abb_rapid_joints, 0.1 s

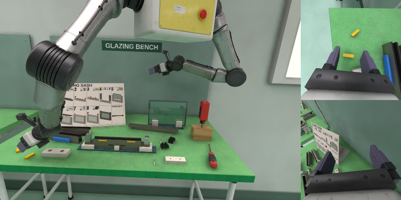R joints -20 31 -33 140 -18 -41 -148, 329 -116 366, 85 40 -34, 42 -91 0, 94. L joints -36 34 1 80 -46 -27 -70, 195 589 70, 56 53 -64, 69 -72 0, 56. Torso joints 682. Base. Camera -591 440 455, 84 -48 -26, -49 -87 4
T_ROB_R: MoveAbsJ [-19.9,30.7,-33.1,139.5,-18.2,-40.6,-148.0], vmax, fine, tool0;
T_ROB_R: g_MoveTo 94.0;
T_ROB_L: MoveAbsJ [-36.0,34.4,0.7,80.4,-46.1,-26.5,-70.4], vmax, fine, tool0;
T_ROB_L: g_MoveTo 55.7;
Set_torso [681.8];
Set_base [0.0,0.0,0.0];

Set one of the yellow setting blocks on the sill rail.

T_ROB_L: MoveAbsJ [-34.2,33.2,0.8,77.4,-48.4,-24.8,-69.3], vmax, fine, tool0;
